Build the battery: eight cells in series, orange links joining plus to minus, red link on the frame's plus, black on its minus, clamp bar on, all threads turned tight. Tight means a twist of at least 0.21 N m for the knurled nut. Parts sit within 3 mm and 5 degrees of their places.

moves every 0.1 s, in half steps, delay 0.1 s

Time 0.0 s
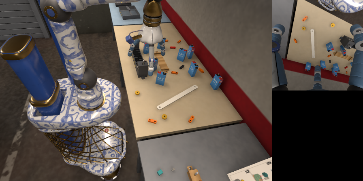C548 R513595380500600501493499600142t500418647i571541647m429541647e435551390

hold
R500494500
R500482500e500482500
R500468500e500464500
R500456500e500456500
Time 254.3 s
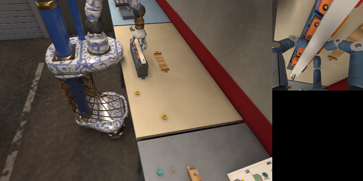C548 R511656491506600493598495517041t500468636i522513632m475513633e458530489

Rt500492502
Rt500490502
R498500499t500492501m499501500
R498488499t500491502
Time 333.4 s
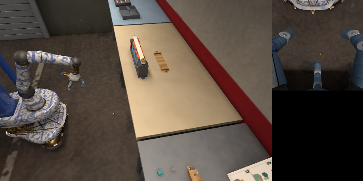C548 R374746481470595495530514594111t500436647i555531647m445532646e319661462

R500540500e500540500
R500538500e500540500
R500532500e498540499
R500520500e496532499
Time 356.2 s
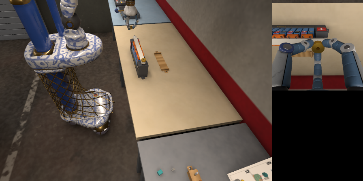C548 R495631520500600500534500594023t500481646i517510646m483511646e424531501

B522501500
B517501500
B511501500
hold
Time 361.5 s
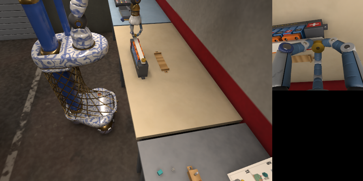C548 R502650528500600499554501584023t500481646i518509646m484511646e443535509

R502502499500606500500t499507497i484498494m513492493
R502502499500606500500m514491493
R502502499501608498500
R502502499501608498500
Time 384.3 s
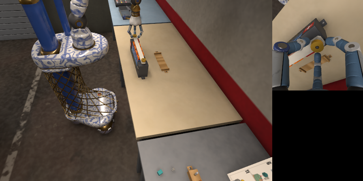C548 R503652528500600499578501562040t500472646i525514646m475514647e444535510

R500498500500396500500
R498500499500394500500
R498500499499392502500
R500500500499392502500
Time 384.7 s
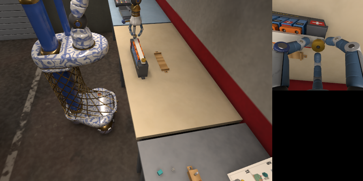C548 R503651528500600499509501600040t500472646i525514646m475514647e445535507

R502500501500392500500
R500500500500394500500t500503500i498499500m503499500
R498498499498396499500t500505500i496498500m505497500
R500498500498400499500
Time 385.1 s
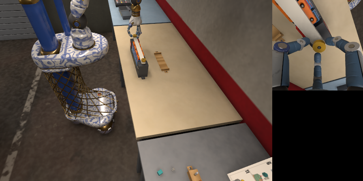C548 R503652528500600499433501574039t500473646i524514646m476514647e447536503

R500500500499438502500t500505500i496498500m505497500
Rt500505500i496498500m505497500
R499500502500498500500t500505500i501500500m502499500
Rt500505500m500500499
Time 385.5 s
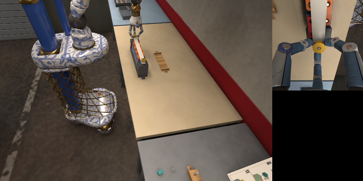C548 R503652528500600498406500535028t500479646i521512647m481511647e447536501

Rt500505500
R501500498500508500500t500503499i493496498m507496498
R500500500500544500500t500508495i485492494m516491493
R500500500501582498500t500515491i478487488m523487487
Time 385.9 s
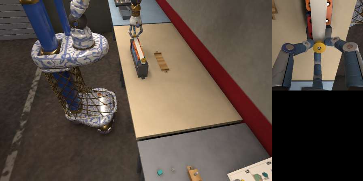C548 R503651528500600498407501537026t500483647i521512647m481511647e447536502

R500500500501598498500t500518490i475488486m524486485
R498498499502602501500i474489486
R498498499502600501500m521487487
R499498502501600498500
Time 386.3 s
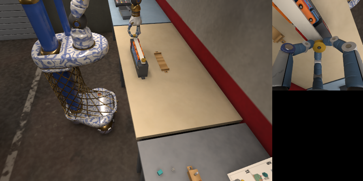C548 R503652528500600499452501588022t500484646i521509646m485509646e446536504

R499498502501602498500
R499498502501602498500
R501498504500602500500
R501498504501604498500i474491487m520487487
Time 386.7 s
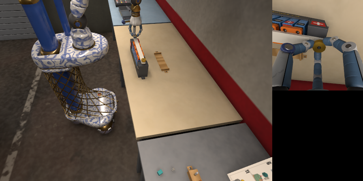C548 R503652527500600499526501597022t500483646i521509646m485509646e445535507

R503498505501600498500
R503498505501600498500
R505498506501600498500
R505498504501604498500
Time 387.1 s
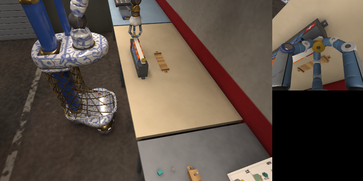C548 R502652527500600498586501551022t500482646i520509646m484507646e444535510

R505500504501602496500
R505500504501598496500
R508498502501584498500e494502519
R508498502501566498500
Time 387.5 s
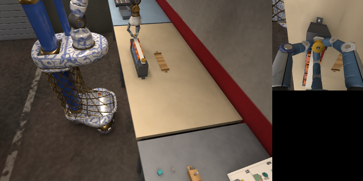C548 R502652528500600499597500475022t500482646i519510646m483506646e443535513

R508498502501560498500
R508500500501558498500i477492488m523490487
R508500500499558498500
R508498500499560498500
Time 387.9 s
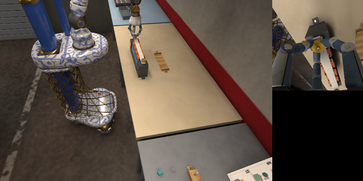C548 R502652528499600499575500434022t500482646i519509646m483507646e442536516

R508500500501560498500
R510500501501556498500t500519490m520486487
R511498499499534498500i475495488m519484487
R511498499499512498500
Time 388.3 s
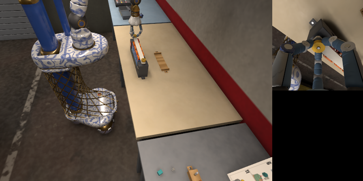C548 R502652528499600499539499408022t500482646i520507646m485511646e442536518

Ri474497488m518482487
hold
R509500497501506498500
R509500497501526498500
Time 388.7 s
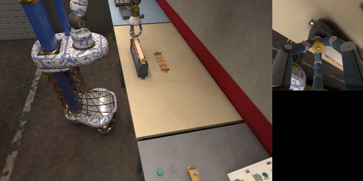C548 R502652528499600498535499406022t500482646i520507646m485510646e442536519

R509498497501548498500i474498488m518481487
R509498497501558498500
R509500497499558498500
R505500497499536498500t500520489i476501489m519479485
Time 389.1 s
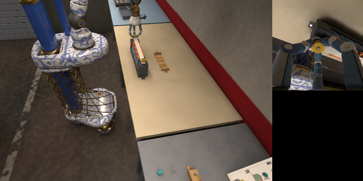C548 R502651528499600499506499400021t500482646i518506645m483511647e441536520

R503500497i478503490m519477484
hold
Ri477504490m518474484
Rt500521488i475503489m521472481
Rt500522487i474503487m523471479
R501500496500506500500t500523487i473503487m522471480
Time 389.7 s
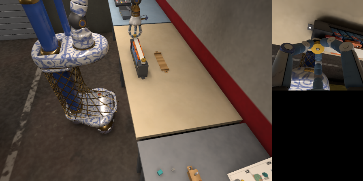C548 R503652528500600498491498400021t500483646i517505645m483512647e441536521

R501500496501524498500m522471479
R501500496501544498500i473504488m522470479
R501500496501552498500
R501500496500550500500i473506488m521468479
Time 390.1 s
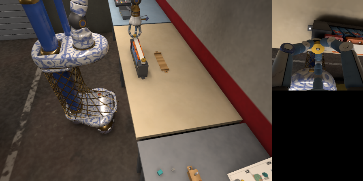C548 R503652528500600499474499403021t500483646i517505645m483512647e441537522

R501500496500532500500
Ri473509488m520466478
hold
hold
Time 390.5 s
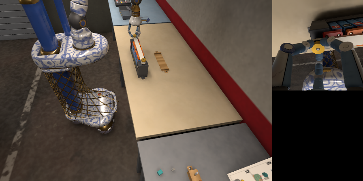C548 R503651528500600499454499411021t500483646i517504645m484514647e441537523

R501498496t500512494i486501495m515483490
R501496496t500501500i500499500m501500500
Rt500499500i501501500m499500500
Rt500499500i501502500m498500500
Rt500499499i501503500m498500500
Rt500499499i502502500m498500499
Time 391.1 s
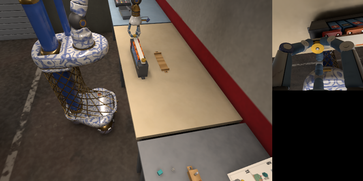C548 R503651528500600499453499412026t500480647i519504645m482516647e440537523

Rt500491499i507507501m492501499
R500498500t500489500i506508501m492500499
R500486500t500492501i504507501m494500500
R501472498500494500500i502505501
